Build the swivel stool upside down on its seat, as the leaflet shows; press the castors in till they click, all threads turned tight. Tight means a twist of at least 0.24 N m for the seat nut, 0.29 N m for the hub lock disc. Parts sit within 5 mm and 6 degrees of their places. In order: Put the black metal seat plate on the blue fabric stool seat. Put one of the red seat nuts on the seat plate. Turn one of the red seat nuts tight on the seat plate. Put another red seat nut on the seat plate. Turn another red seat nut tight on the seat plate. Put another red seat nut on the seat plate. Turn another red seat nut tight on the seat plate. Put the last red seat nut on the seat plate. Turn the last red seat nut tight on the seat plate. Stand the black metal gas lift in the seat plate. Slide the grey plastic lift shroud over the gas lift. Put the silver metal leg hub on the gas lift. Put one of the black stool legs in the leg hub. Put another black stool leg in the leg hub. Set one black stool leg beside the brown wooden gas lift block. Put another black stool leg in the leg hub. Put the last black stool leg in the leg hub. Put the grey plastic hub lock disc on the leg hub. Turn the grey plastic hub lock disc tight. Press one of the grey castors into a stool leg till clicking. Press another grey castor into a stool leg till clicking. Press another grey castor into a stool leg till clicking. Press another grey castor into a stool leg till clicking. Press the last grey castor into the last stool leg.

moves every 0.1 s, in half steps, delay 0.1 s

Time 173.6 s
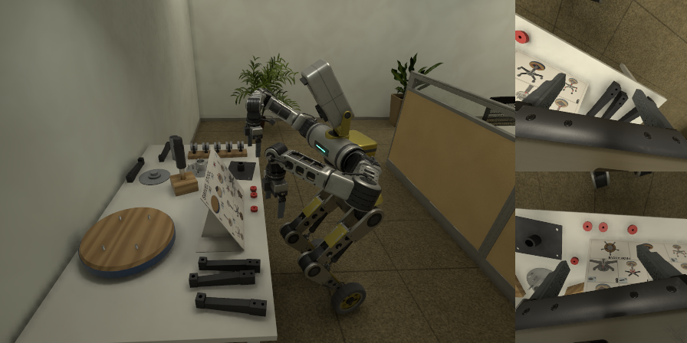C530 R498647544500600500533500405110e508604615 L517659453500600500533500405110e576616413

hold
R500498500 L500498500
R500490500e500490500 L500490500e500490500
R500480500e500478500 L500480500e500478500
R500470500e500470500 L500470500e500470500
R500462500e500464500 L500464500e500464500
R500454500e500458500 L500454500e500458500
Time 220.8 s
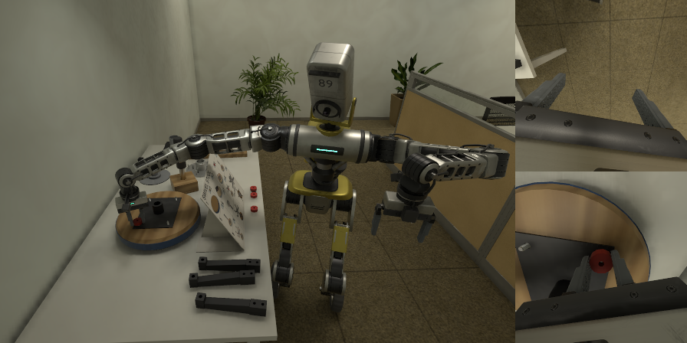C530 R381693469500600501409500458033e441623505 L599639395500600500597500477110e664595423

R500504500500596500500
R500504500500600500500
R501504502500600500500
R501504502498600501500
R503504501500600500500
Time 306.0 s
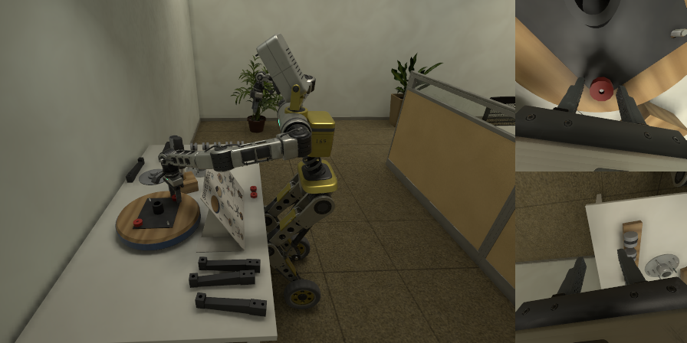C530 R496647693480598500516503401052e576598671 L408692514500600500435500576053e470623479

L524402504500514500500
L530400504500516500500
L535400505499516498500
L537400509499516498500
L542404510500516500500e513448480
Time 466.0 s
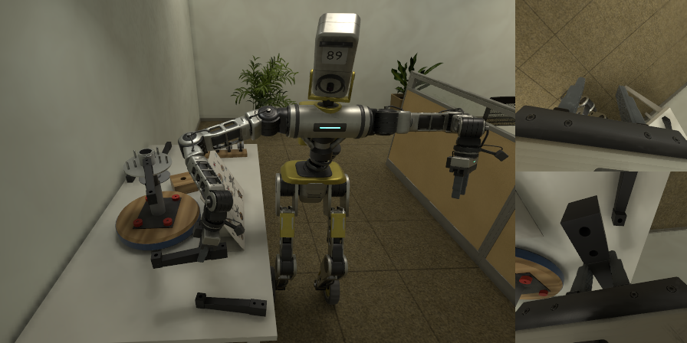C530 R455669405467594494521501402026e444606473 L665632435500596471425481437052e697598513

R435414497501488502500
R437412505501488502500
R440410514502488501500
R443412526502488501500
R446414537500486500500
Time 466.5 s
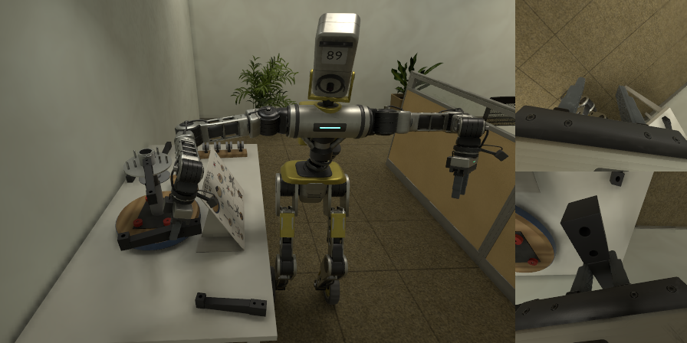C530 R438645405468594491533502405026e441599480 L665632435500596471425481437052e697598513

R447418548500486500500
R446422554500488500500
R441432559501488502500
R437442565502488501500
R431450568502488501500
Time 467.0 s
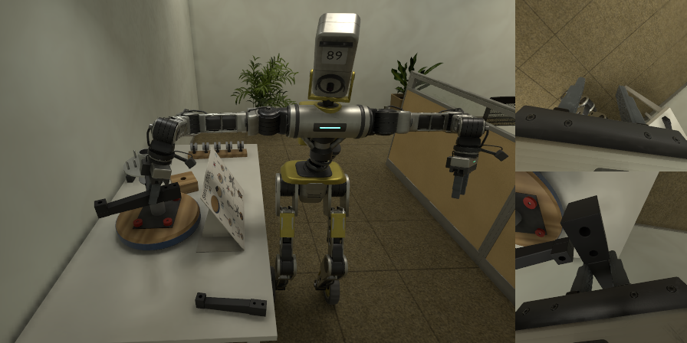C530 R422623418469594487544502410026e438594494 L665632435500596471425481437052e697598513

R430458571501488502500
R429468573500488500500
R427474576500488500500e501498549
R425478576502486501500e501506543
R425480576502486501500
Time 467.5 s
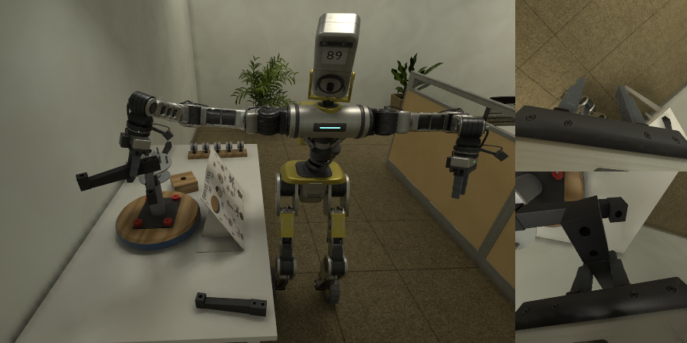C530 R403613438471594484555502416026e437592509 L665632435500596471425481437052e697598513

R425482574501488502500
R430482571501490502500
R458488544501494502500
R487496514
hold
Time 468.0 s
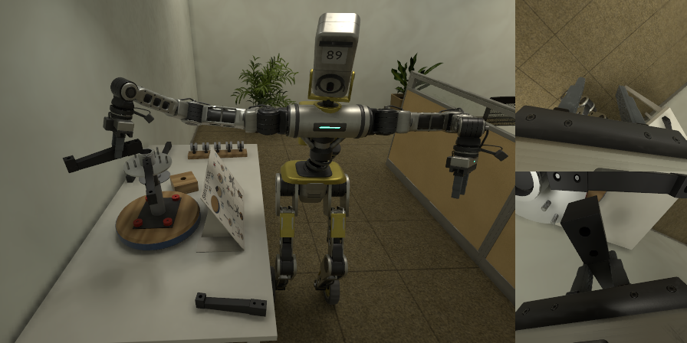C530 R385609456473594482563503422026e438592516 L664632435500596471425481437052e697597513

hold
hold
hold
R478512525
R455526549
R451528557500500500500
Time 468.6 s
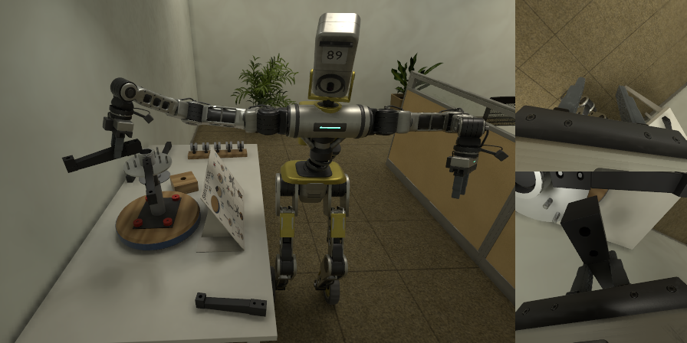C530 R383610458472594482563504423026e438592517 L665632435500596471425481437052e697597513

R461524546
R470524535
R478526527501500502500
R488526516
R496526507
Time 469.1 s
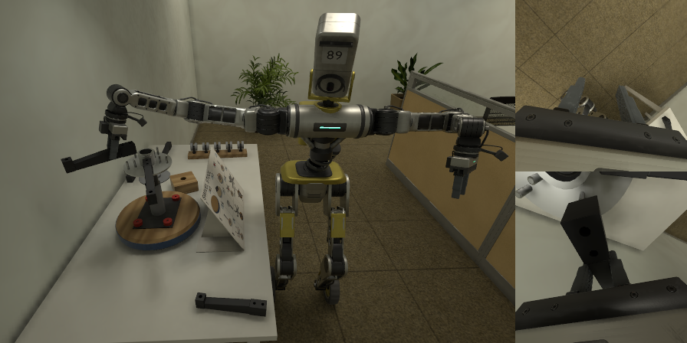C530 R372618469472594482563504423026e439593522 L664632435500596471425481437052e697597513

R501524502
R501520502
R500512500
R500508500
R500508500
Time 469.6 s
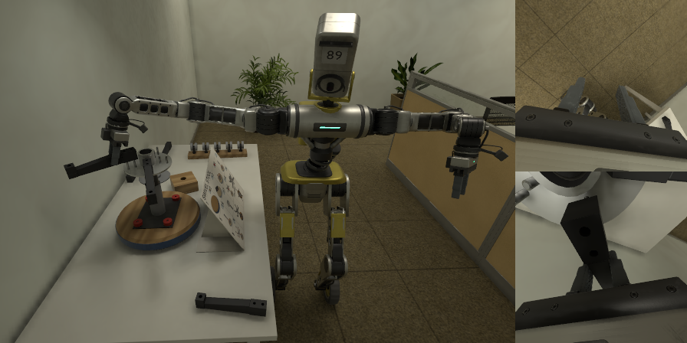C530 R372624470472594482563504423026e440593524 L664632435500596471425481437052e697597513

R500512500
R500512500
R501512502
hold
hold
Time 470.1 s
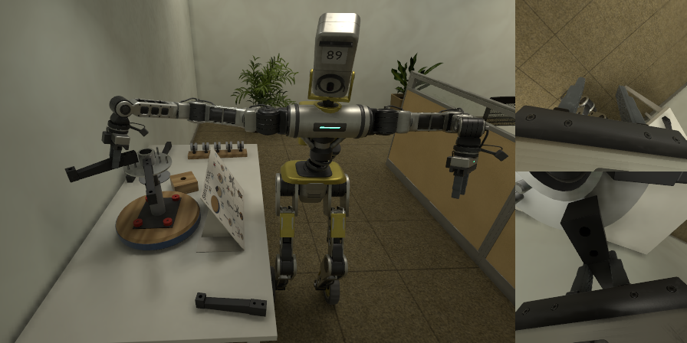C530 R372627470472594482563504423026e440594525 L664632435500596471425481437052e697597513

hold
R500512500
R501526502
R501528502
R500522500
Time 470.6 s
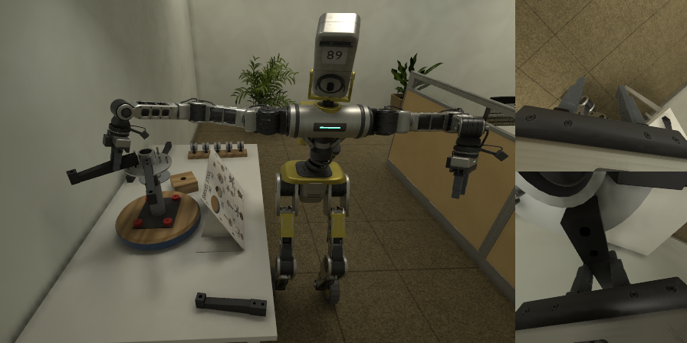C530 R372630471472594483563505423026e441594526 L665632435500596471425481437052e697597513

R500512500
hold
R501502502500500500500
hold
R500502500500500500522
hold
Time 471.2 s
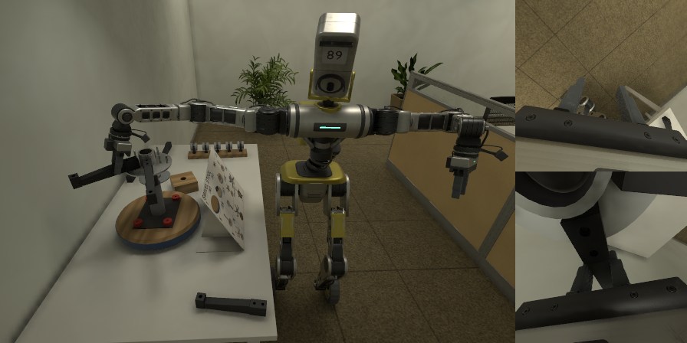C530 R372633471472595483563504423026e441595527 L665632435500596471425481437052e697597513

hold
hold
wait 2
R511464503
R525434500500502500500
R537442467500508500500
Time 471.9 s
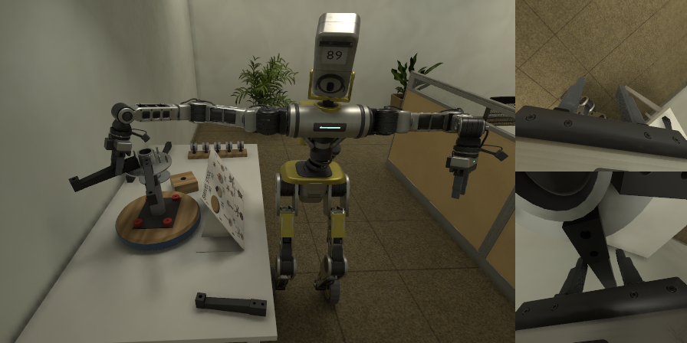C530 R373631471472595482563504423048e441594527 L664632435500596471425481437052e697597513

R545466428500512500500e489500466
R548482408500512500500
R547484406500512500500
R547486406500514500500
R549490406498514501500
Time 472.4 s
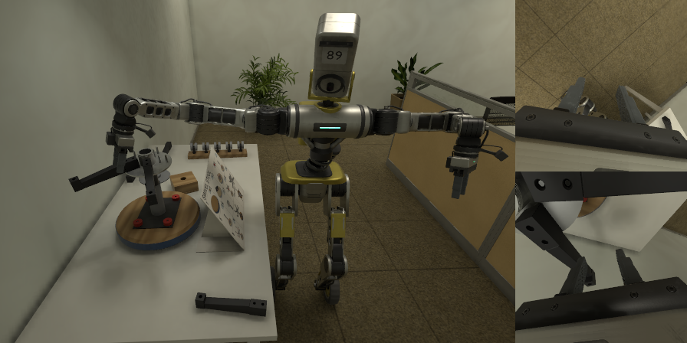C530 R385620453471594485555504417048e438593518 L665632435500596471425481437052e697597513

R554494409498512499500
R559496412498512499500
R562502415500514500500
R565510418500514500500
R570514421498512501500
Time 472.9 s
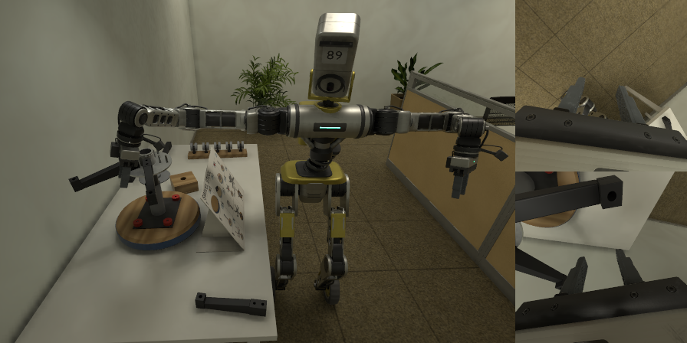C530 R400619429469594488544503410048e437593499 L665632435500596471425481437052e697597513

R573518424498512501500
R576522430500514500500
R577528434500514500500
R579532439498512499500e516504444
R581538445498512499500e517504448
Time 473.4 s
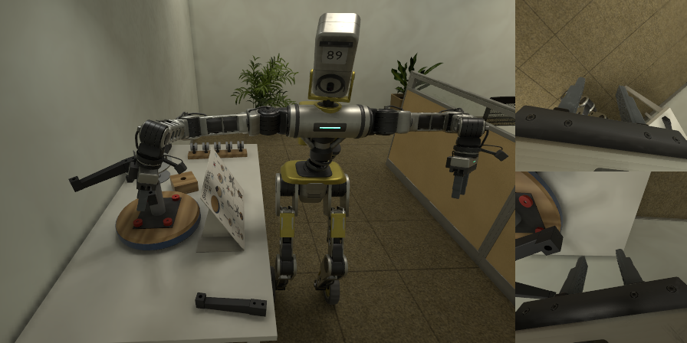C530 R421625408467594492532503405048e440595482 L665632435500596471425481437052e697597513

R584542450500514500500e521508447
R585546454500514500500
R584550459498512501500
R582556466498512501500
R583560471499514498500
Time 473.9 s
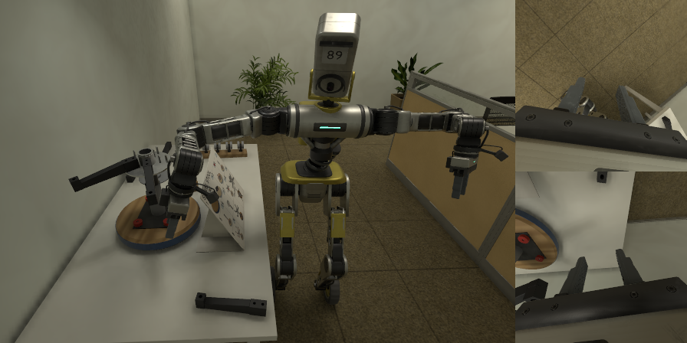C530 R444637395466594495520502402048e446598467 L665632435500596471425481437052e697597513

R583562478499514498500
R582564482498512501500
R581566484498512501500e533524462
R580568489500514500500e536524463
R581570493500514500500
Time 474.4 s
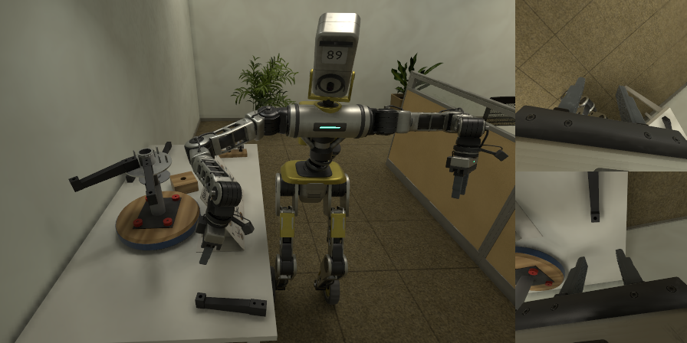C530 R467654389466594498508501400048e455605455 L665632435500596471425481437052e697597513

R579572495498512501500
R579570493498512499500
R579570493499514498500
R575572494500512500500
R555580498498510501500
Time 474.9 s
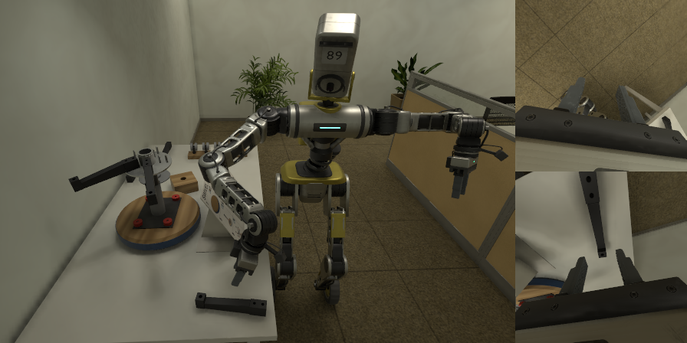C530 R489674387466594502495501400048e468615446 L665632435500596471425481437052e697598513

R531580500498508501500e537532490
R513550501
R504516499500502500500
hold
hold
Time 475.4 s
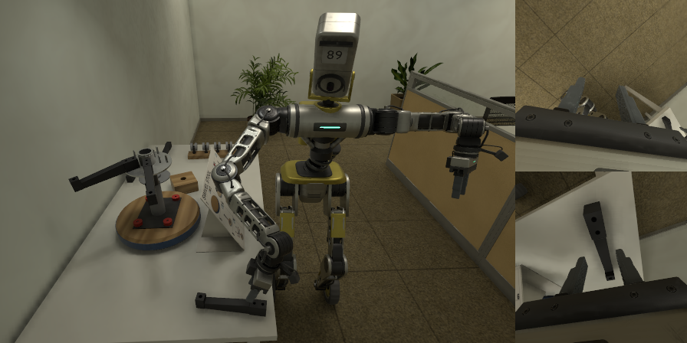C530 R497689387466594504488500401048e477622443 L665632435500596471425481437052e697597513

R484534502
R470570504
R468578504
R476566502
R480554501498500499500
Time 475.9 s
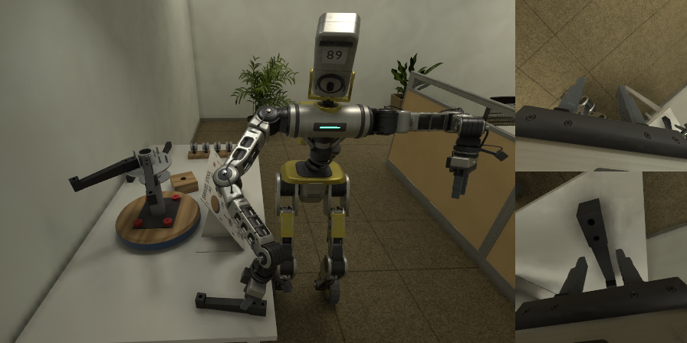C530 R492701387466594505488501401048e478626445 L664632435500596471425481437052e697597513

R484544502
R490524501
R498508501
hold
hold
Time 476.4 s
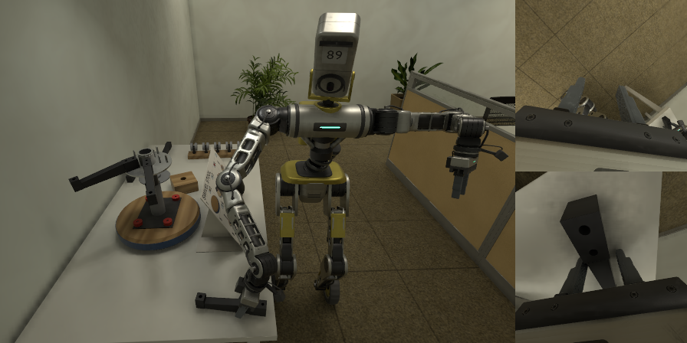C530 R489710388466594504488500401048e479630446 L665632435500596471425481437052e697597513

R500500500500500500460
R500500500500500500460
R500500500500500500460
R500500500500500500490
R500500500500500500490
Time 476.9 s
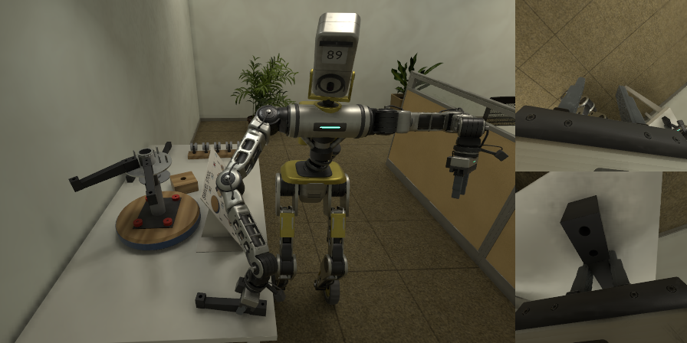C530 R489710388466594504488500401026e479630446 L665632435500596471425481437052e697597513

R500500500500500500490
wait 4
R499462498e482478496
R496424499
R484402500502504499500
R469398502502506501500
R458398499502508501500
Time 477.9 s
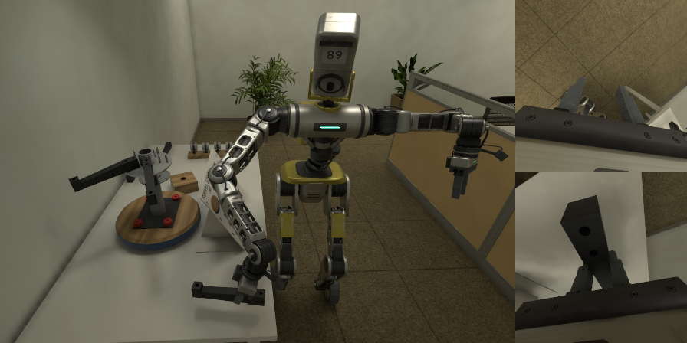C530 R486694388467594505486500401026e473624447 L665632435500596471425481437052e697597513

R452400500502508501500
R451402501502506499500e465454509
R451402501500506500500e469450506
R451402501501508502500
R451404501502508501500
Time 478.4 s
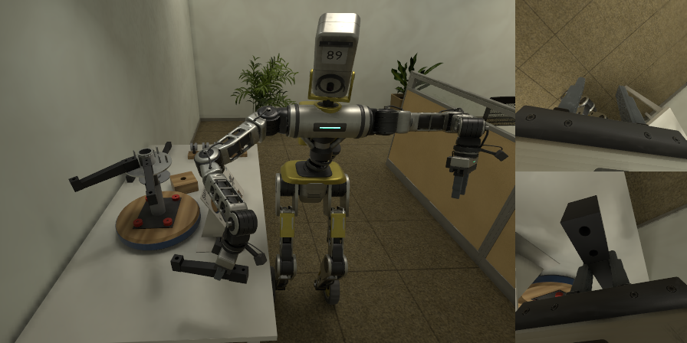C530 R473667388467594508480501402026e463612449 L665632435500596471425481437052e697597513

R449406503502506499500
R446408506500506500500
R440410514501506502500
R437414521502506501500e478456518
R432422531502508501500e472452528
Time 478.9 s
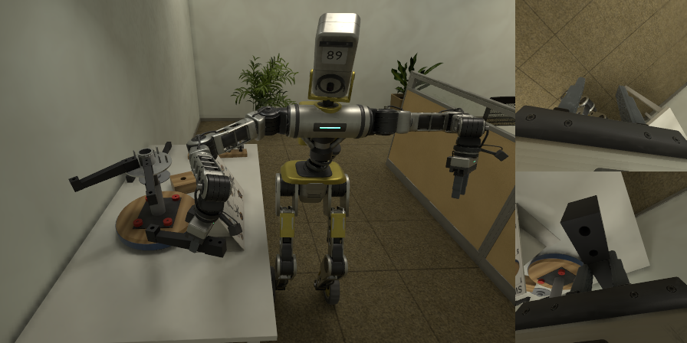C530 R458641390467594511474502403026e457601453 L665632435500596471425481437052e697598513

R427430538502508501500e471452537 Le499498498
R426438547502506499500e468460544
R423446554500506500500e467474548
R421458559501508502500e468484552
R420466563502508501500e471486555
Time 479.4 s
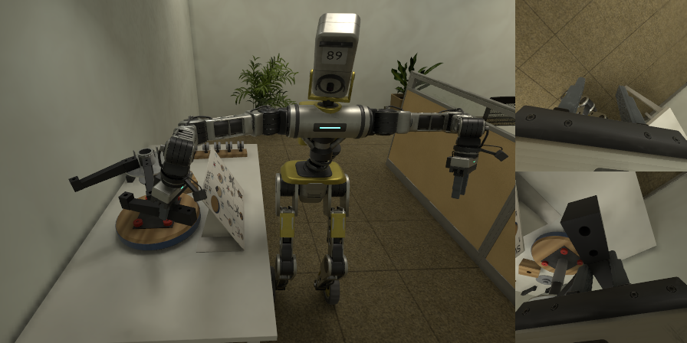C530 R437624403468594514468503405026e449590463 L665632435500596471425481437052e697598513

R421474569502506501500e472488557
R422480573502506501500e474494559
R422482573500508500500e478496556
R420484573500508500500e482496555
R420484573502506501500e485502554
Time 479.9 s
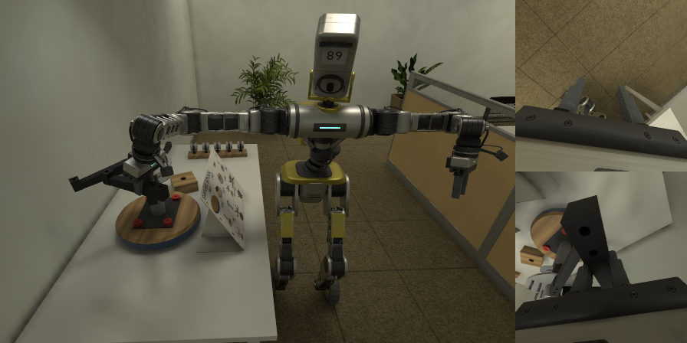C530 R415618422469594517461504408026e441588479 L665632435500596471425481437052e697598513

R422484573502506501500e490504546
R422486573502508501500e492506539
R422486573502508501500e496504532
R423486575502506501500
R425488576500506500500
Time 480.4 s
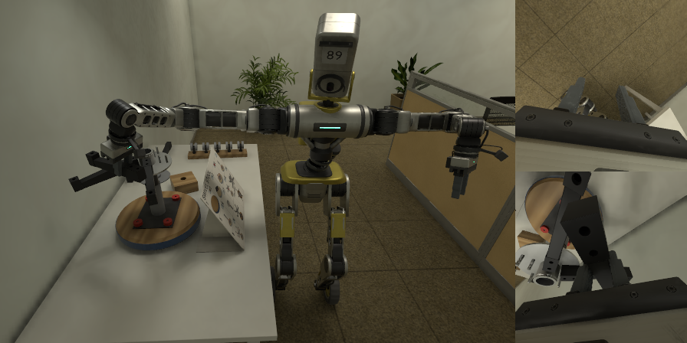C530 R393614442470593520455505411026e438589491 L664632435500596471425481437052e697598513

R426490578500506500500
R426492580502506501500
R429498581502508501500
R433504582502508501500
R439510587502506501500
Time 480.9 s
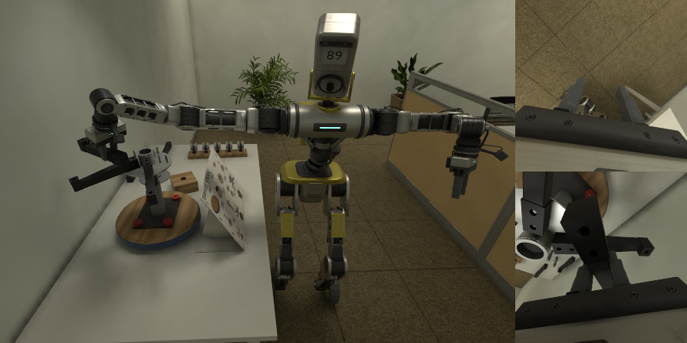C530 R373613464473594523450506414026e437590496 L665632435500596471425481437052e697598513

R443518590501506504500
R448524591
R454524583
R472514551
hold
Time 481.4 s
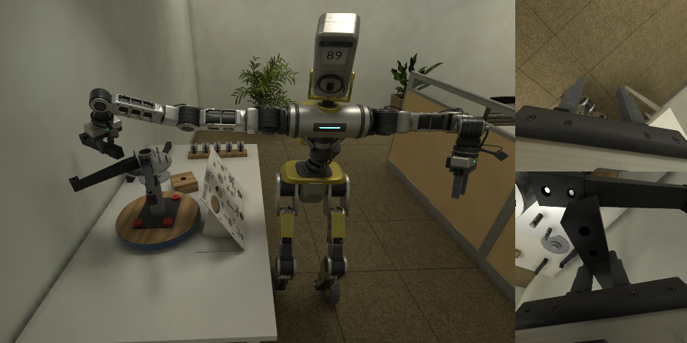C530 R359620488473593524447506416026e437592500 L664632435500596471425481437052e697598513

R498496499
R499496498502500499500
hold
hold
R519496530
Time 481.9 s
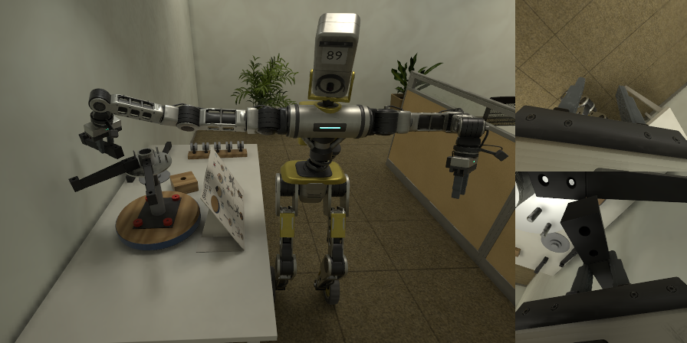C530 R359619488473593525447507416026e437591500 L664632435500596471425481437052e697598513

R539494560499500502500
R541498568
R533498553
R527498538
R521502532
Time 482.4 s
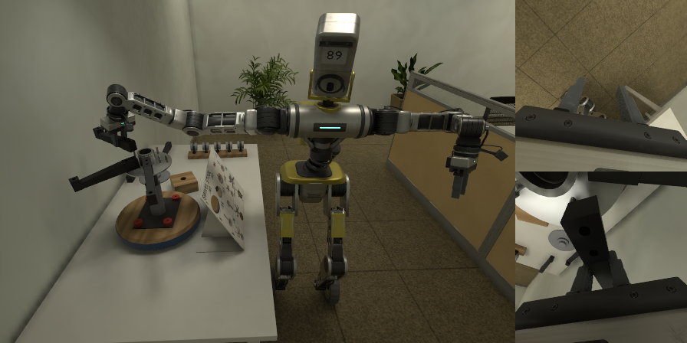C530 R367619502472593524447506415026e438603515 L665632435500596471425481437052e697598513

R512512520
R504520507
R501516502
R501510502
R500508500
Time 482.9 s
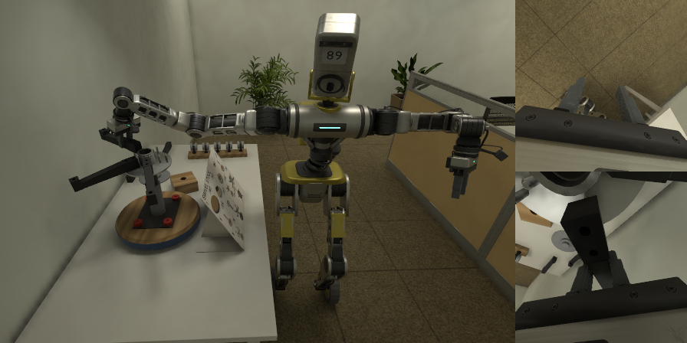C530 R369622505472593524447506416026e440607520 L664632435500596471425481437052e697598513

R500512500
R500514500e504514501
R501512502
R500506500
hold
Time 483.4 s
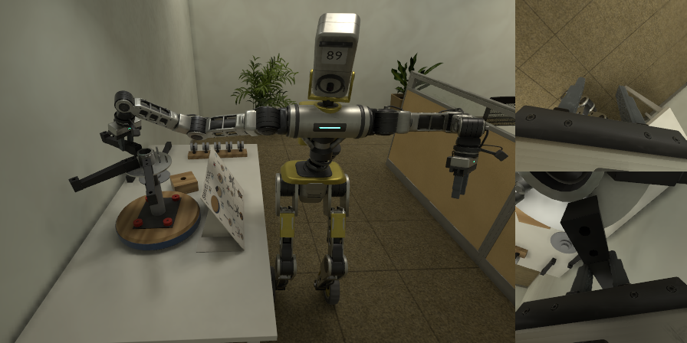C530 R369626506472593524447506416026e441610521 L664632435500596471425481437052e697598513

hold
hold
R501512502
R501524502501500502500
R501528502
R502522499
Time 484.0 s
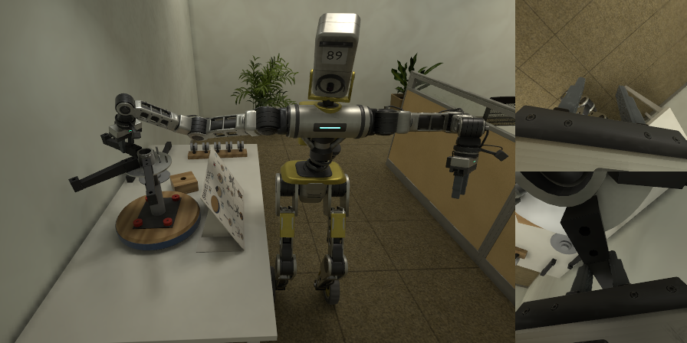C530 R369629506472593524447506416026e441611522 L665632435500596471425481437052e697598513

R502512499
hold
hold
R500502500500500500522
hold
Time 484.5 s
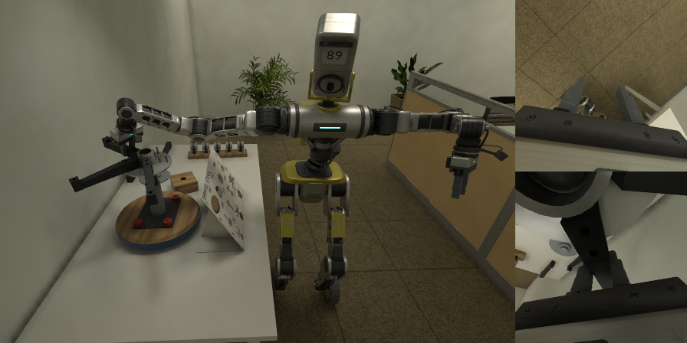C530 R369632506472593524447506416026e442613523 L665632435500596471425481437052e697598513

R500500500
hold
hold
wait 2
R508470492500504500500
R514444484495510497500
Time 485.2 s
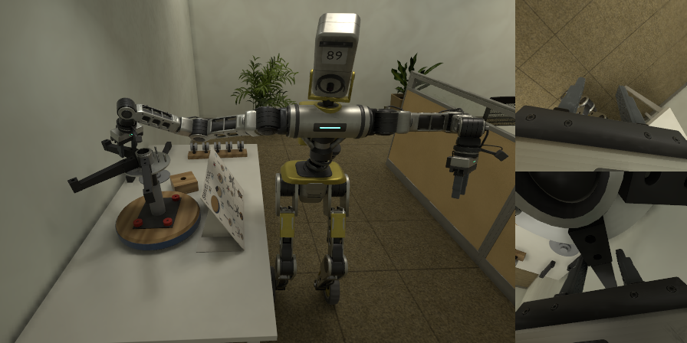C530 R369632506472593524447506416048e442613523 L665632435500596471425481437052e697598513

R513444478486526493500e486446485
R506458476477544490500e485430483
R497468468471552491500e486438473
R490472463469552494500e488456454
R488472462468550496500e488470449
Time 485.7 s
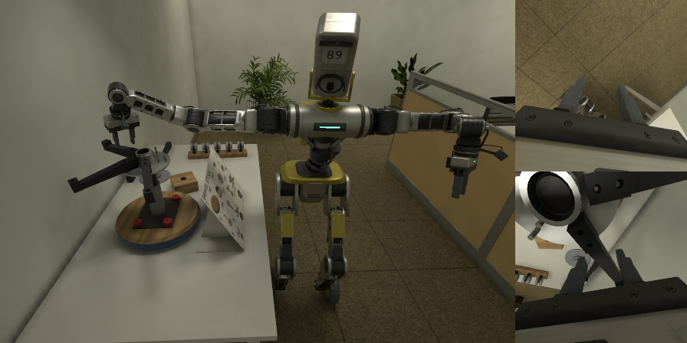C530 R371619500484598515424497435048e439599518 L665632435500596471425481437052e697598513

R486472462468550498500
R482472465469552502500
R482470463471552506500
R480470464470552510500
R479470466471552514500
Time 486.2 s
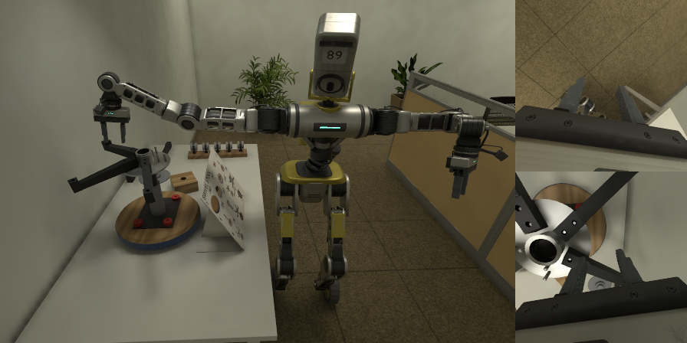C530 R367611489486599492403485481048e437592505 L665632435500596471425481437052e697597513

R477468469473552516500
R477468467474552517500
R477468467474552519500
R476468471477552521500
R476468471480552524500
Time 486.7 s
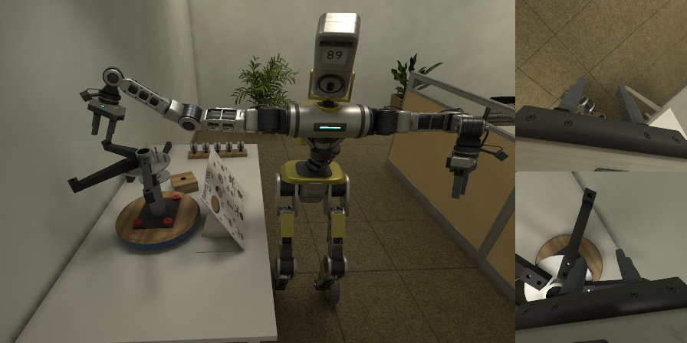C530 R361603480463591479410472535048e437595510 L665632435500596471425481437052e697597513

R479470475484548525500
R485480483490530515500
R495494495495510505500
hold
hold
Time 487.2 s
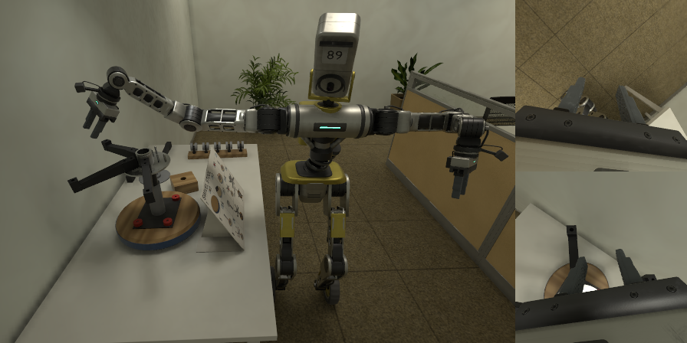C530 R357596475443581484432466565048e438596512 L665632435500596471425481437052e697597513

hold
hold
hold
R501500502
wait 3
B497500501
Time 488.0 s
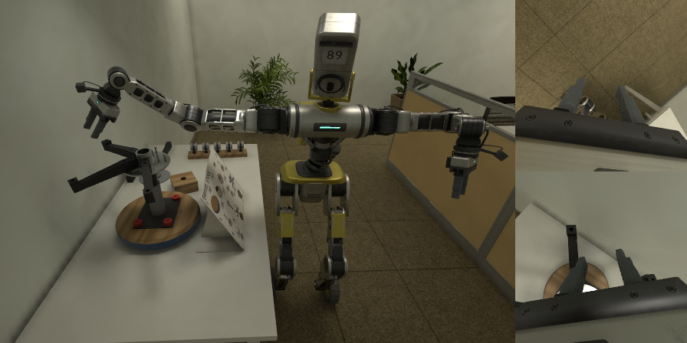C530 R357597475443581483432466565048e438597512 L665632435500596471425481437052e697597513

B489500503
B477500505
B464500508
R499500504 B454500511
B447499513
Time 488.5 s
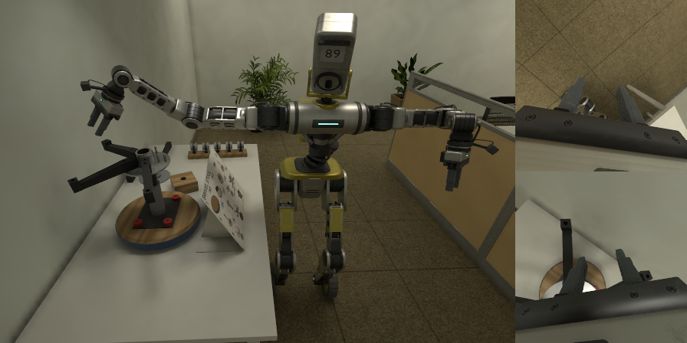C530 R358597483444581482431465563048e438597520 L666632448501596471426481435052e697597524

B441499514
B437499515
B436499515
B438499515
B442499514
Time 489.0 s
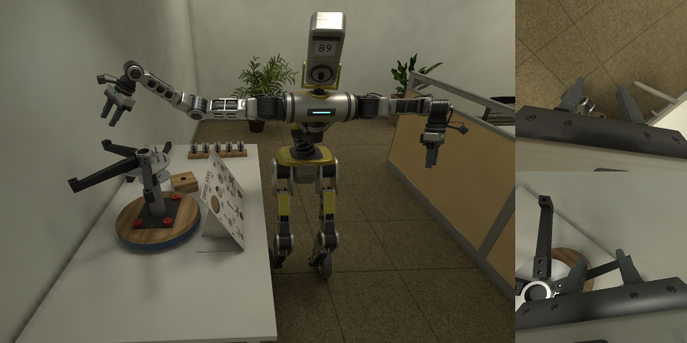C530 R359597505445581479427466560048e437597545 L669632488502596471430481431052e695597564

B448499513
B456500511
B466500508
B477500505
B490500503
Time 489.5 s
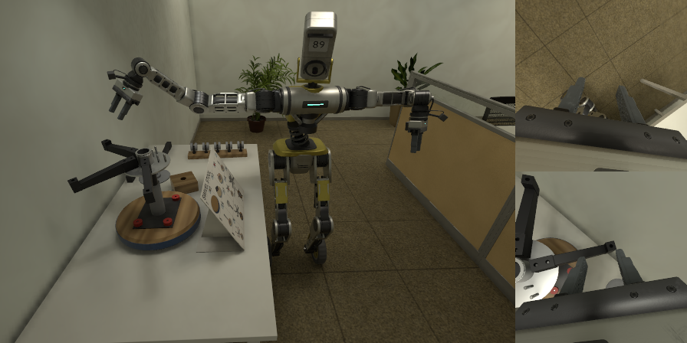C530 R359597521445581477425466557048e435597566 L669632517504596471433481429052e692597596

hold
hold
hold
hold
hold
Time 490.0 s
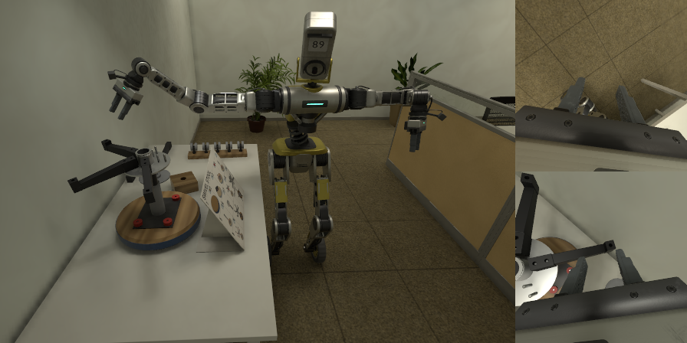C530 R359597521446581477425466556048e435597568 L669632518504596471433481428052e692597599

hold
B499500500
B492500497
B480500493
B468500489
B457501485
